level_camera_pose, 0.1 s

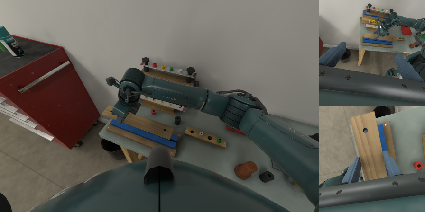R -145 431 327, -34 93 14, 39 0 92, 49. L -390 89 58, 47 54 70, 85 -5 -53, 110. Base. Head 0 49. Camera 557, 0 75 66, 100 0 0
R464608332466593514539500592049 L402522264547554570585495447110 B500500500 E500500

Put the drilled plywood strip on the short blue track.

R467608334466593514539500592040 E501500
